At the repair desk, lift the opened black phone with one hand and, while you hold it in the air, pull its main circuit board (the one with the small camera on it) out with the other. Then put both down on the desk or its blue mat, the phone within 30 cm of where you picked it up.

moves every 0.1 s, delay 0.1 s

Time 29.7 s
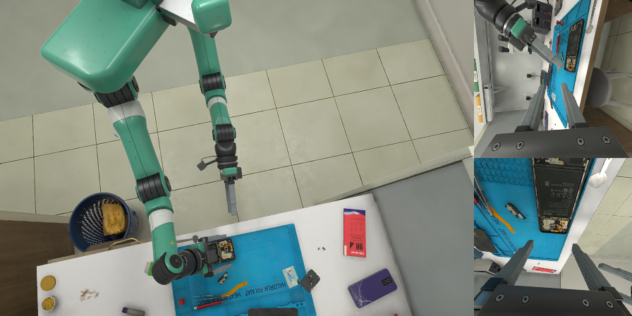C575 R491742236555583511479500598080e438709282 L495731265511530405474593526033e476733380

R508524501500498500500
R508529502
R505524501500499500500
R501517500
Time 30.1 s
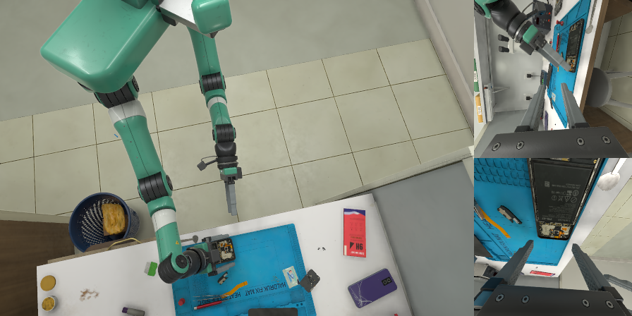C575 R494749237555583513477500597080e438710282 L495731265511530405474593526033e476733380

R500512500
R500508500
R500506500
hold
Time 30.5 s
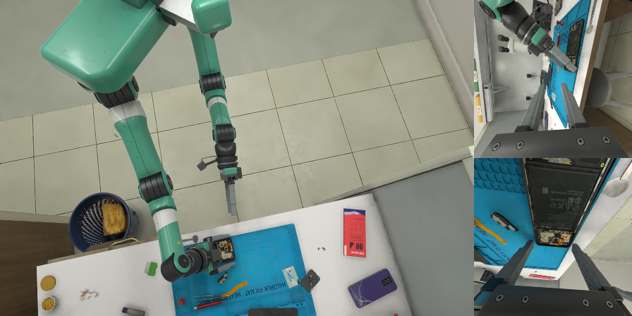C575 R494754237554583513477500597080e438712283 L495731265511530405474593526033e476733380

hold
R500501500500500500460
R500501500500500500460
R500501499500500500460
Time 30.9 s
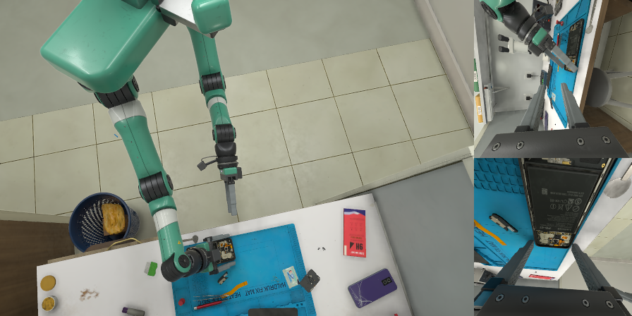C575 R494754237555583513477500597074e438712283 L495731265511530405474593526033e476733380

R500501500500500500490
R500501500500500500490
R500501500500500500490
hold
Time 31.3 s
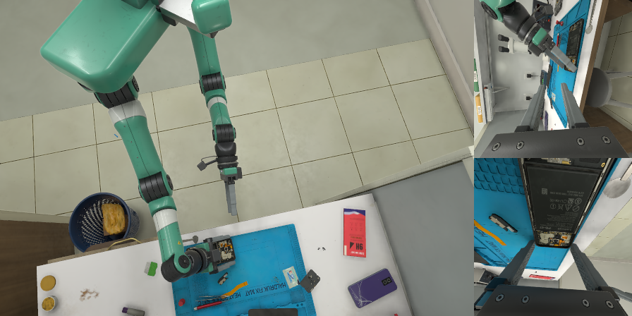C575 R494754236555583513477500597074e438712283 L495731265511530405474593526033e476733380

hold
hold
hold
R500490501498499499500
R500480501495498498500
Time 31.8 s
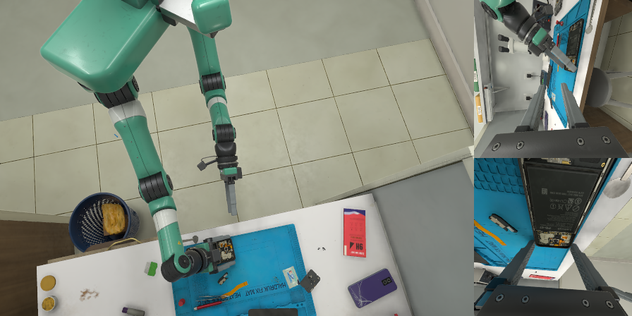C575 R494754237555583513477500597074e438712283 L495731265511530405474593526033e476733380

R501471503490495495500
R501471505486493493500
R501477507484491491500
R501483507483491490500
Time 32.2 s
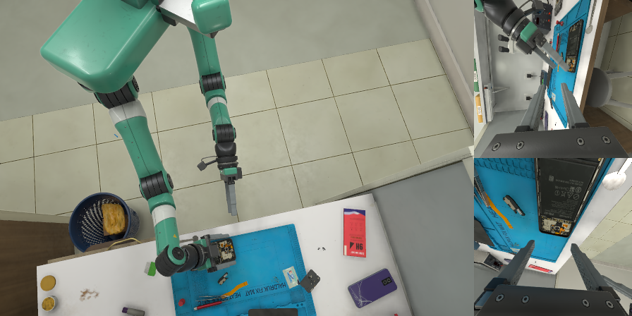C575 R494744238559580505472514595075e438716285 L495731265511530405474593526033e476733380

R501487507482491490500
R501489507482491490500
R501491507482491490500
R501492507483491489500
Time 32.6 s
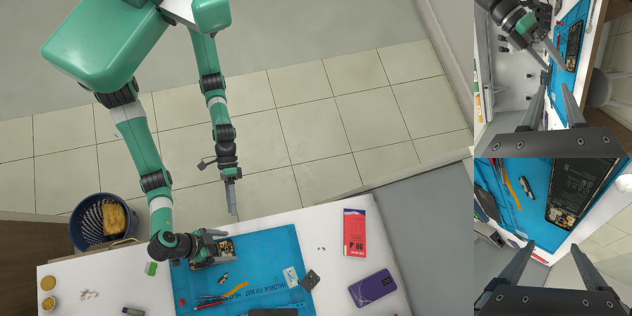C575 R494740240569572495465539585075e435725289 L495731265511530405474593526033e476733380

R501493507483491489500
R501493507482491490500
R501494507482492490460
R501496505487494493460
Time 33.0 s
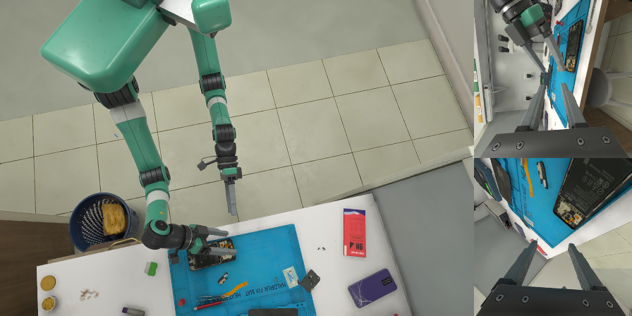C575 R495737243578561489463561570064e431733295 L495731265511530405474593526033e476733380

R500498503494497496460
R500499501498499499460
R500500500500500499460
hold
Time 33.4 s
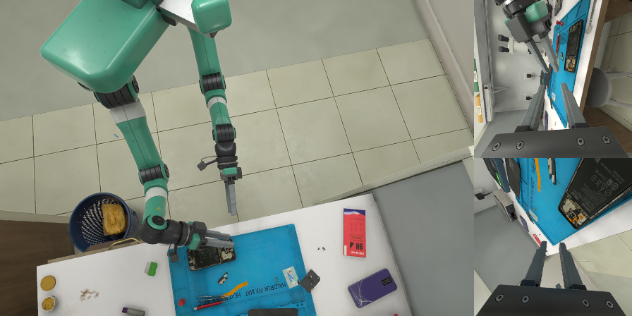C575 R495736244582556487464569563018e429736298 L495731265511530405474593526033e476733380

hold
R500500500501500501540
R500502497506503504540
R500504495512506507540
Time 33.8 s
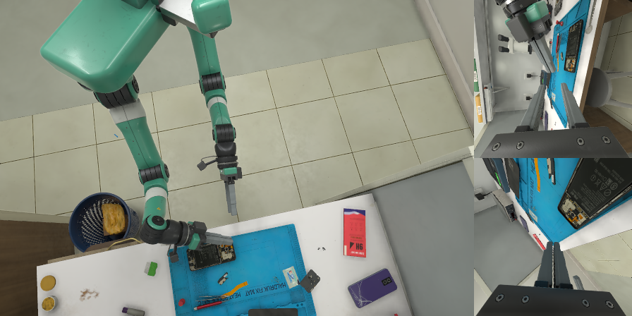C575 R494736244582556487464568564002e429736298 L495731265511530405474593526033e476733380

R500506493516508509540
R500506493518508510540
R499506493518508510535
R499506494518508510500
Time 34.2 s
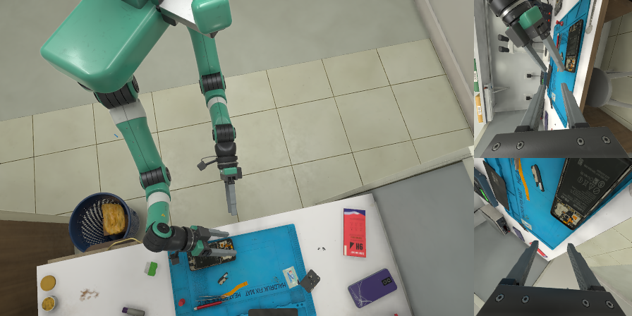C575 R495738241574567492464550579067e432731293 L495731265511530405474593526033e476733380

R499507493518508510500
R500507493518508510500
R499508493517508510500
R499509494517508510500
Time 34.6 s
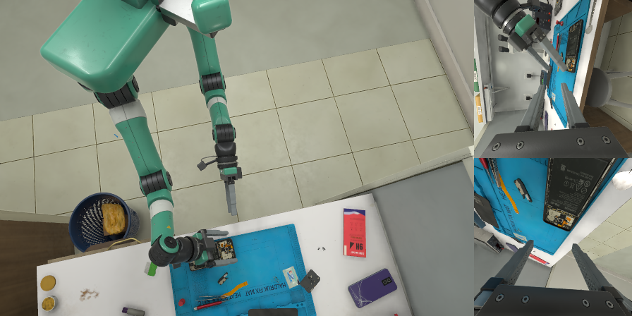C575 R494741239566575500467529590080e435722288 L495731265511530405474593526033e476733380

R499513494517508510500
R500516495516508510500
R500513497511505507500
hold
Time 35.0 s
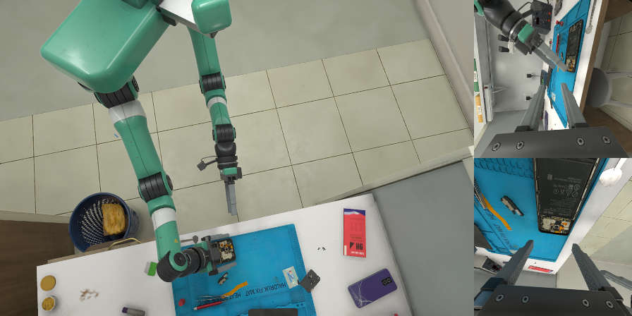C575 R494746237555582512475503597080e438711283 L495731265511530405474593526033e476733380

hold
hold
hold
R500507499
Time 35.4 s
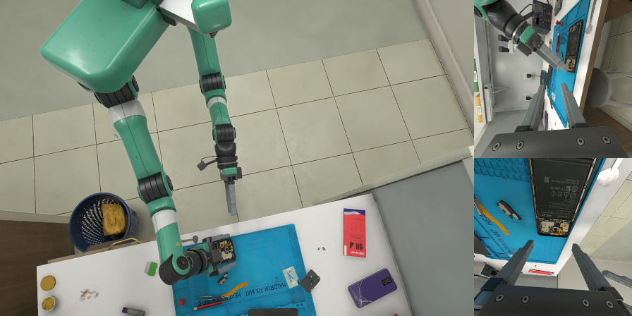C575 R494747237554583514475500597080e439708282 L495731265511530405474593526033e476733380

R500514499
R499517499
R499514500
R500510500
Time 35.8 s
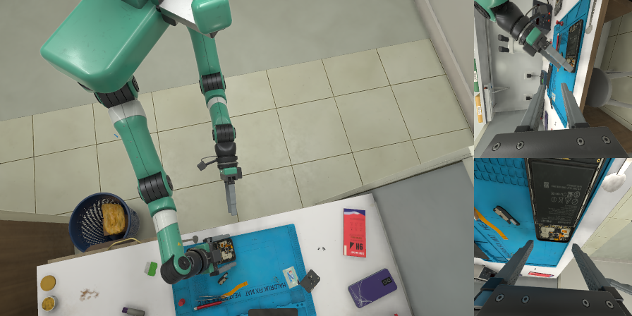C575 R494751237554583514475500597080e439709282 L495731265511530405474593526033e476733380

R500508500
R500506500
R500504500
hold
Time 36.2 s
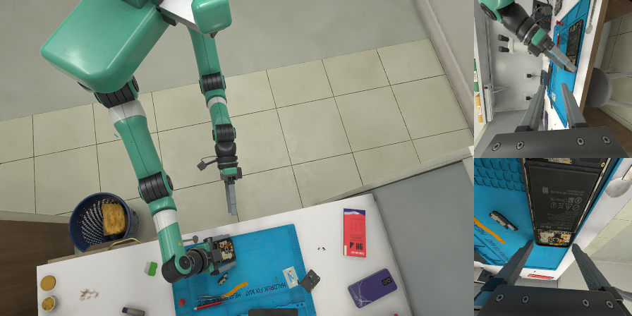C575 R494754237554583514475500597080e439710282 L495731265511530405474593526033e476733380

R500501500
R500501500500500500460
R500500500500500500460
R500500500500500500460
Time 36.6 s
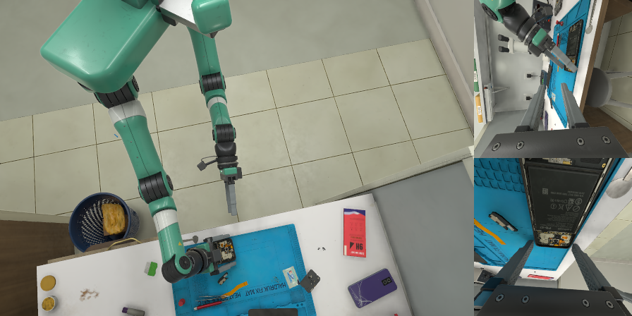C575 R494754236554583514475500597080e439711283 L495731265511530405474593526033e476733380

R500500500500500500460
R500500500500500500490
R500500500500500500490
R500500500500500500490
hold
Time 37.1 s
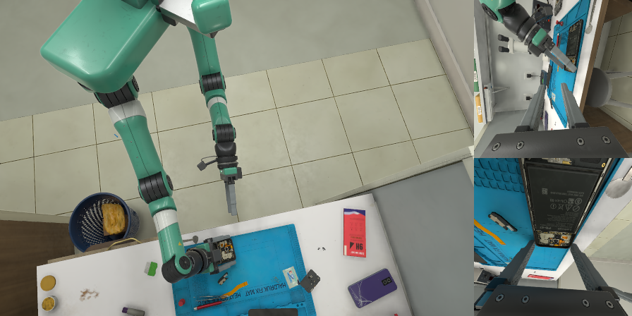C575 R494754237554583514475500597074e439710282 L495731265511530405474593526033e476733380

hold
hold
hold
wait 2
R500490500498499499500
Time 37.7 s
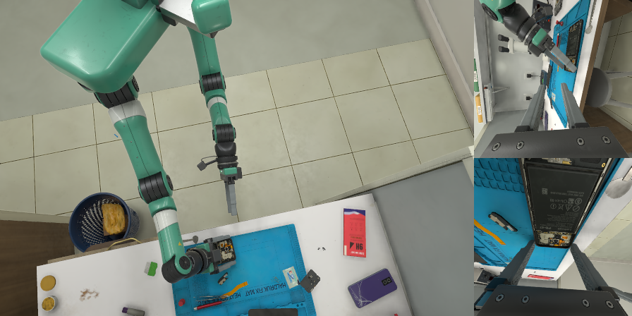C575 R494754237554583514475500597074e439710282 L495731265511530405474593526033e476733380

R501479501496498498500
R501472503491496495500
R501471505486494492500
R501476507483492490500
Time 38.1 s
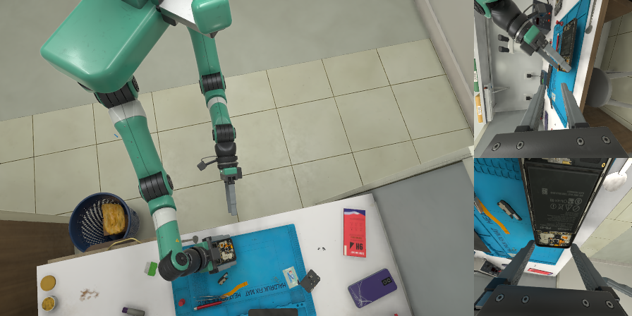C575 R494747237557582510473508596074e438712283 L495731265511530405474593526033e476733380

R501481507482491490500
R501486507482491490500
R501488506482491490500
R501490507483491490500
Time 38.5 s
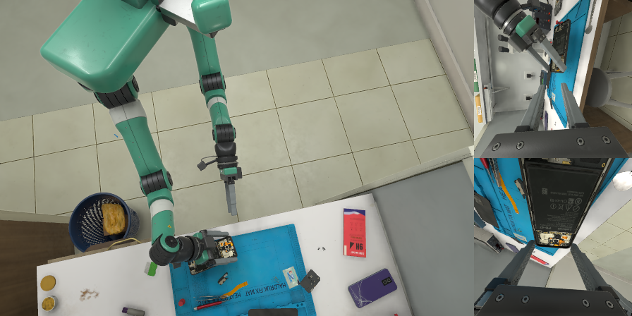C575 R495740240567574498465533588074e435722288 L495731265511530405474593526033e476733380

R501491507483491490500
R501493507482491490500
R502493507482492490500
R502494507482492489500
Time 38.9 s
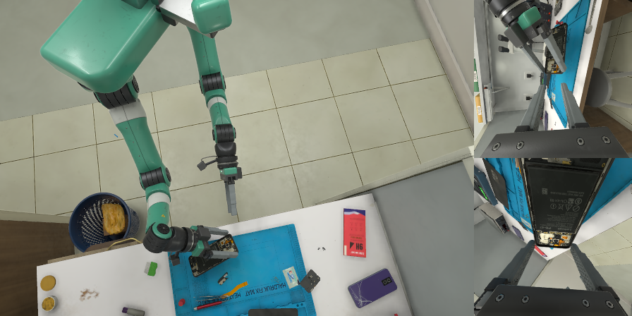C575 R495737242576564491462555574074e432730293 L495731265511530405474593526033e476733380

R501494507482492489500 L500500499
R500494508482491490500 L498500495
R501494508482491490500 L497500490
R501495508482491490500 L496500487500499500500
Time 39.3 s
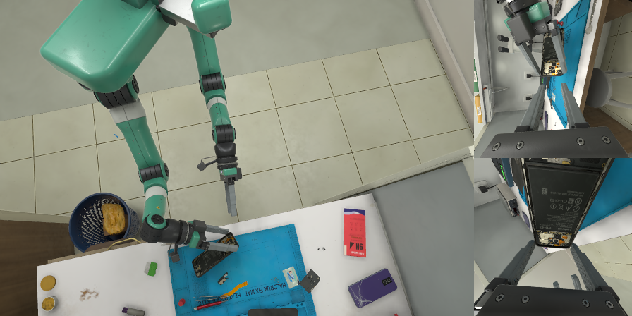C575 R495735245585551487464575555074e428738299 L495731264511530405474593526033e476732379

R501495508482492490500 L495500486
R500496509482492490500 L495500486
R500496509483492490500 L495500487500499500500
R500497506488494493500 L497500491
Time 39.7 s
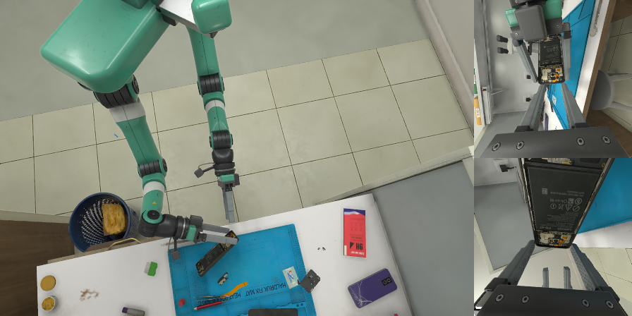C575 R496734248592536486470589533074e425743304 L494732259512530405474593526033e475728376

hold
L500500498
hold
hold
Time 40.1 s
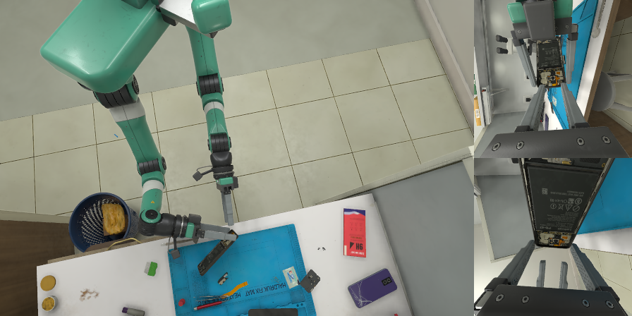C575 R496733249594530487473593525074e424745307 L493732257512530405473593526033e475726374

L498502491499500500500
L497504482
L498506479
L501505483
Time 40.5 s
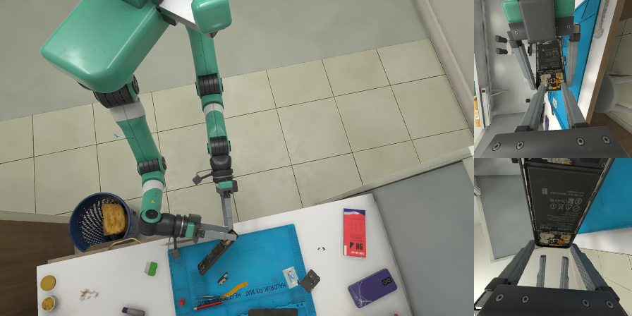C575 R496733249594531487473593526074e424744307 L493732254512529405473593525033e475724372

L503504489
L505503493
L504503496
L503502497
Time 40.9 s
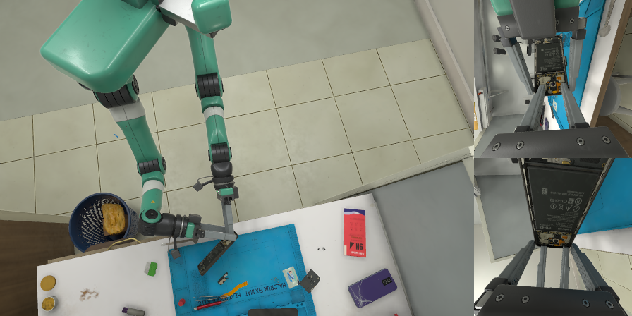C575 R496733249594531487473593526074e424744307 L494734249512529405473593525033e475717368

L502501498499500500500
hold
hold
hold
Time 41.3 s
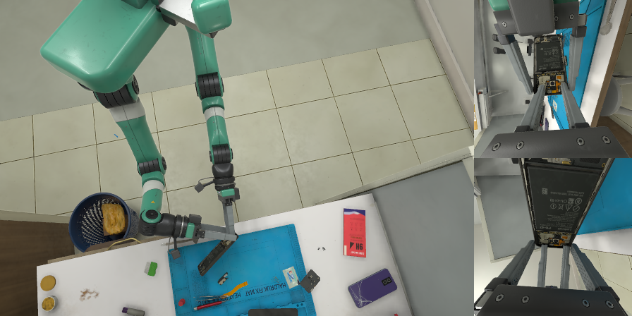C575 R496733249594530487473593525074e424744307 L494734249512528405473593524033e476715368

L501500499500500500467
hold
hold
L501499500
hold
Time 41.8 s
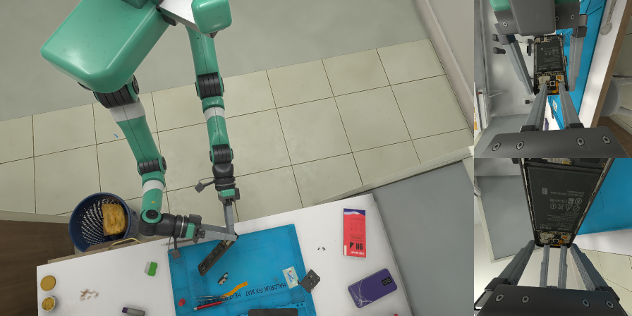C575 R496733249594530487474593525074e424745307 L494734248512529405473593525023e476715367

hold
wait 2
L499500501
L498499502
L497498503
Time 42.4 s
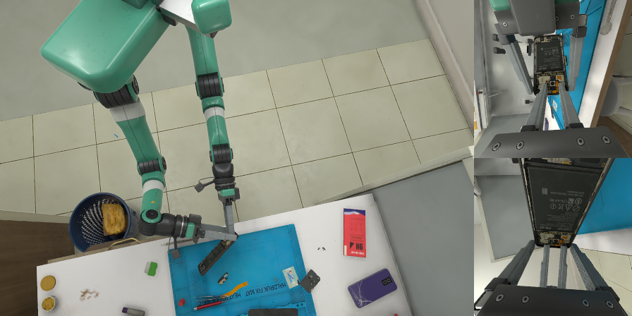C575 R496733249594530487473593525074e424745307 L494734249512529405473593524023e476715368

L496498504
L495497506
L494496507
L494496509
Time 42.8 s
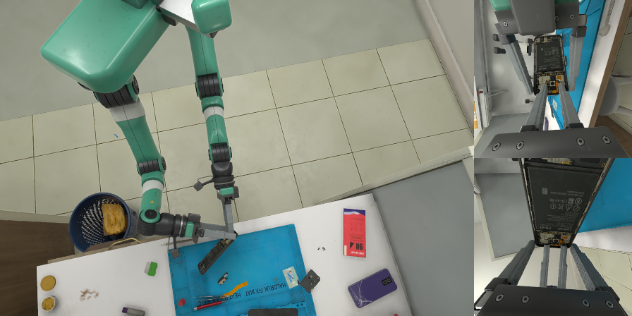C575 R495733250595530489473593525074e424745307 L494734250513529405473593525023e475717369

L494495510
L497496511
L497496511
L498497508
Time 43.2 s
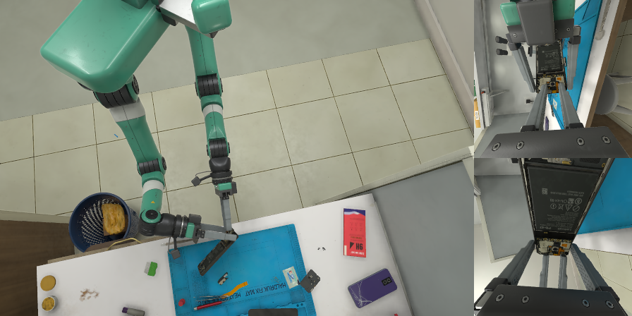C575 R496733249594531487473593526074e424744306 L492732253512528405473593524023e474723372

hold
hold
hold
R500501495 L505497514
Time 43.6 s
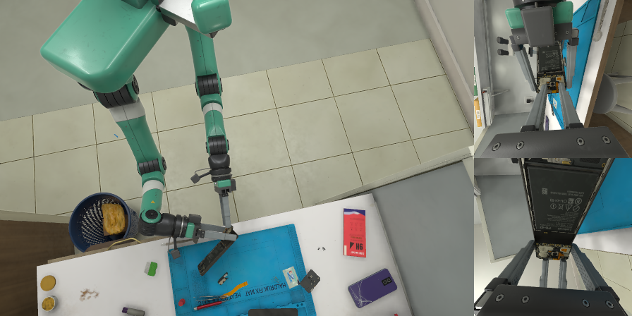C575 R496733249594531487473593526074e424744307 L491732255512528405473593524023e474725373

R499502491501501501500 L510494526500499501500
R499503489506503504500 L518492525499497506500
R499504489512506507500 L525491513498494513500
R500503489515508509500 L530491503498492518500
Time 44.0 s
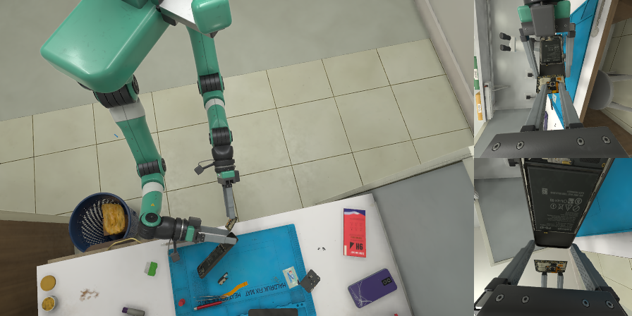C575 R495734247593534487471591530074e424743305 L495730262513528405469592523023e475730378

R500503489516509510500 L530491499498492519500
R500503491517509510500 L530491499497492519500
R499504491517509510500 L529491499497492519500
R499505491517509510500 L529491498497491519500
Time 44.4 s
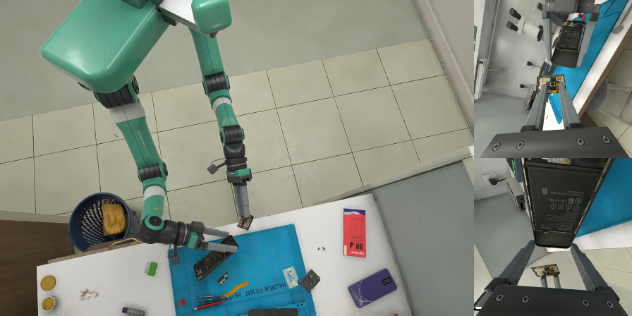C575 R495735243587547486466578552074e427739300 L506727263516529405446583516023e480728377

R499505491517508510500 L529490497497491519500
R499505492517508510500 L529491498497491519500
R499505492517508510500 L529491498496491519500
R499506492517509510500 L528491498496491519500
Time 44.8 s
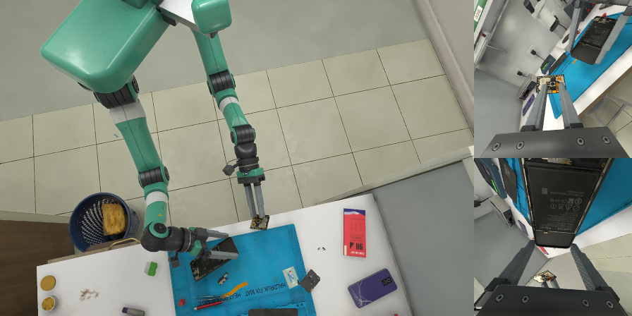C575 R495737240579560489463561571074e430733294 L517723262519529406427568506023e485724375

R499507492517509510500 L529490498496491518500
R499508492517509510500 L528490499496492518500
R499509492517508510500 L528490500495492518500
R500510492517508510500 L528490500495492519500
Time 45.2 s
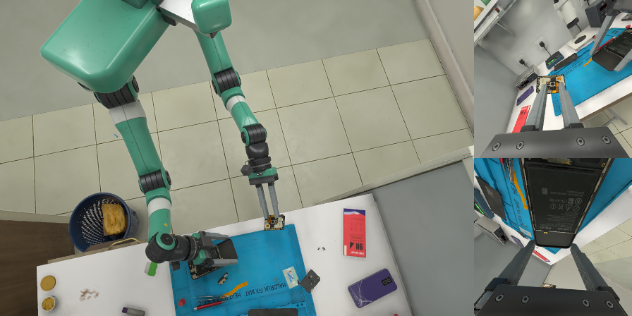C575 R495740237570571496466539586074e433725289 L527720261522529407413549494023e489718373

R499511493517508510500 L528490501495491519500
R499515493517509511500 L528490501495491519500
R499518493517509510500 L528490502495491518500
R499520495514507509500 L528489503494492518500
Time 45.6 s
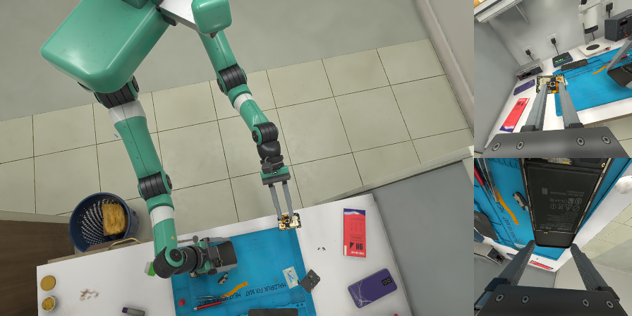C575 R495745234560580506472515595074e437715284 L537717262526528408405526482023e494713373

R499519496510505506500 L528489504494492518500
R499517498506503504500 L528489506494492518500
R499514499 L528488507494491518500
R499510499501501502500 L529488509494491519500
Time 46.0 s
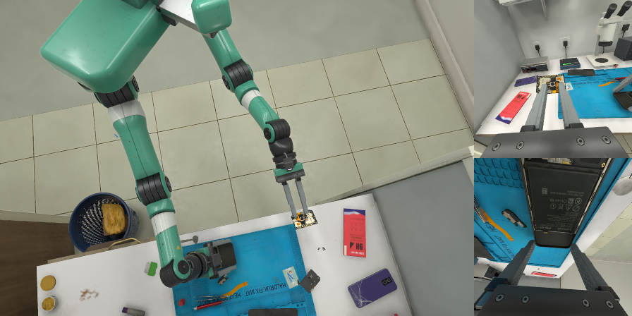C575 R494752233555582513477501597074e439706281 L547713264529527408404503471023e499707372

R500506499500500501510 L527490509494492518500
R501503499 L519492507496495512500
R501501499500500500500
R500501500
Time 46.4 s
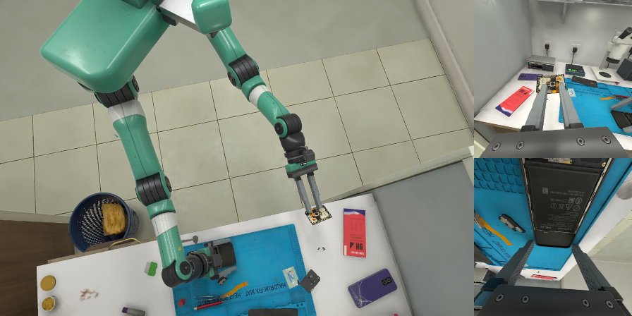C575 R495754233555583513477500597080e439705280 L555709266531527409409482463023e503703373

hold
hold
hold
hold
R500496500
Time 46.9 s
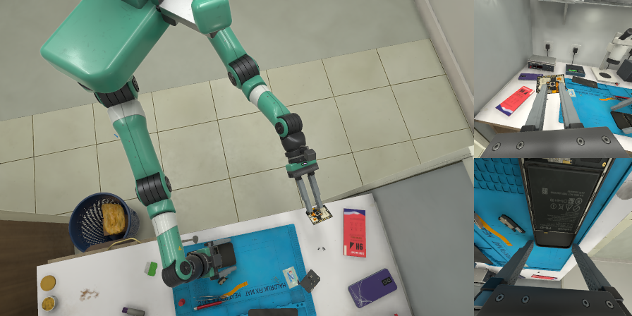C575 R495754233555583513477500597080e439705280 L556709267531527409409482463023e504702373

R500491500
R501482502499501499500
R502475504497502497500
R505468510495503493500
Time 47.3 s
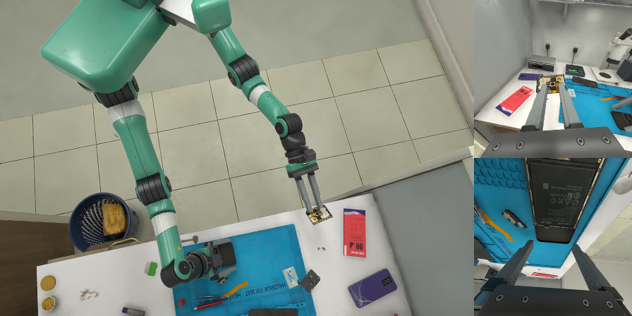C575 R495750233555583512478501598080e439705280 L556709266531527409409482463023e504702373

R507465515493504490500
R509467520491505488500
R509472521491506487500
R507482517493504490500
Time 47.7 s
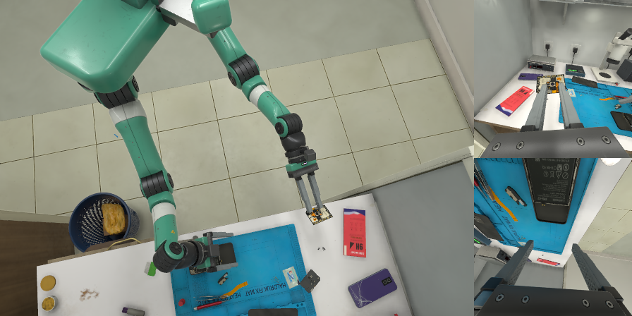C575 R497739237563577502483511598080e438717285 L555709266531527409409482463023e504702373

hold
R501497502
hold
hold
